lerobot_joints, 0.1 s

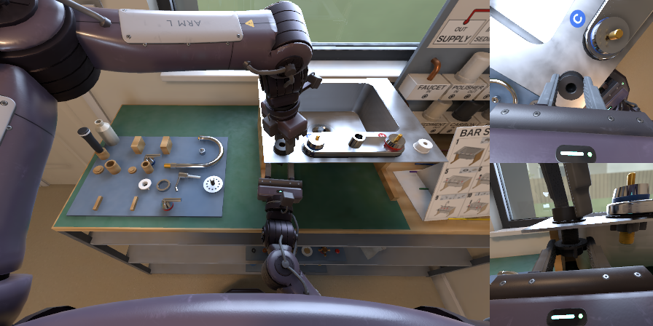R joints -19 7 -38 111 42 14 -6, 494 -98 183, 98 -9 19, -9 -100 0, 46. L joints 111 2 -104 82 -68 19 113, 497 -103 239, 10 -18 -98, -87 -50 1, 37. Torso joints 764. Base. Head 0 53. Camera 128 -1 647, 60 0 -80, 0 -100 0
{"right_j1.pos": -18.8, "right_j2.pos": 7.4, "right_j3.pos": -37.8, "right_j4.pos": 111.5, "right_j5.pos": 41.6, "right_j6.pos": 13.6, "right_j7.pos": -6.2, "right_grip.pos": 42, "left_j1.pos": 111.1, "left_j2.pos": 1.9, "left_j3.pos": -103.8, "left_j4.pos": 81.6, "left_j5.pos": -68.1, "left_j6.pos": 18.6, "left_j7.pos": 113.4, "left_grip.pos": 33, "t1.pos": 764.2, "forward.pos": 0.0, "left.pos": 0.0, "turn_left.pos": 0.0, "pan.pos": 0.0, "tilt.pos": 53.0}

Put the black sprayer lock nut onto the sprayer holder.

{"right_j1.pos": -18.6, "right_j2.pos": 7.4, "right_j3.pos": -37.8, "right_j4.pos": 112.0, "right_j5.pos": 41.6, "right_j6.pos": 13.0, "right_j7.pos": -6.6, "right_grip.pos": 33, "left_j1.pos": 111.1, "left_j2.pos": 1.9, "left_j3.pos": -103.9, "left_j4.pos": 81.6, "left_j5.pos": -68.1, "left_j6.pos": 18.4, "left_j7.pos": 113.3, "left_grip.pos": 0, "t1.pos": 764.1, "forward.pos": 0.0, "left.pos": -0.2, "turn_left.pos": 0.0, "pan.pos": 0.1, "tilt.pos": 52.9}
